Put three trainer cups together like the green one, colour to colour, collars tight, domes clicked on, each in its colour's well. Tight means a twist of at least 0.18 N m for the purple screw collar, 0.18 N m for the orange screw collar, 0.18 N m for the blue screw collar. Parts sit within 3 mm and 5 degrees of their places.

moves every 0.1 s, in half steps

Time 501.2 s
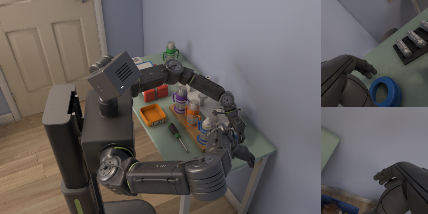C542 R572736436500600500600500510080t513493604i518586605m503586605r489586602l476585587e525662367 L589781509500600500442500581067t512501605i520421606m506420606r492466555l482467549e510711549

L498522499t500496500i500504500m500505500
L496514499t500495500i500504500m500505500
Li500504500m500505500
L498502499t500496500i500504500m500505500
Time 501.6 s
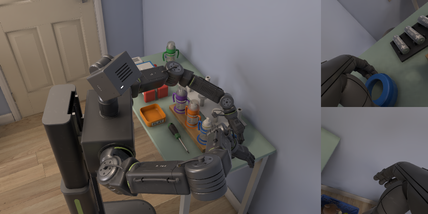C542 R572736436500600500600500510080t513493604i518586605m503586605r489586602l476585587e525662367 L589783509500600500442500581058t512496605i520425606m505426606r492466555l482467549e510713548

L498500499t500496500i500504500m500505500e507496494
Lt500501500i500504500m500500499
Lt500499500i499500500m500501500
Lt500493500i500501500m500503500r500500499
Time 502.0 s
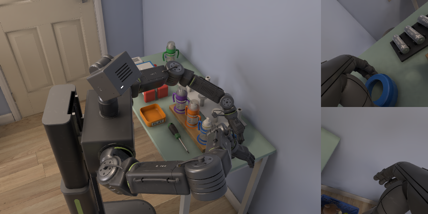C542 R572736436500600500600500510080t513493604i518586605m503586605r489586602l476585587e525662367 L589783509500600500442500581057t512496604i520427605m505427605r492466555l482467549e511712548

Lt501487500i500503500m500505500r500500498l501500498
R503502510506496500500 L496480499500496500500t501486500i500505500m500506499
R511508528516490502500 L496446499500490500500t501488500m500507499r500500497
R518516546526482504500 L494408498500484500500t500488499i499507500m500508499l500500498
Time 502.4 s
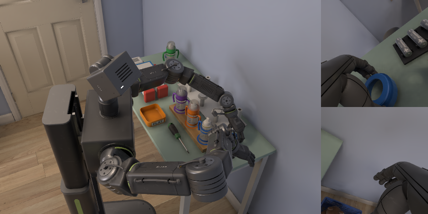C542 R573737439499600505599500513080t513493604i518586605m503586605r489586602l476585587e526663367 L589779509500600500439500579054t513494605i520427605m505427605r492466553l482467548e510710549

R526522560535476505500 L490382498500480500500r500500498
R527526569538474507500e520540497 L484370498500478500500r500500498l500500498e477414530
R527526573542472508500e529556509 L477366497500476500500e471410529
R524528576541472510500 L467366496499474502500i500505500r500500498l500499498e466410527
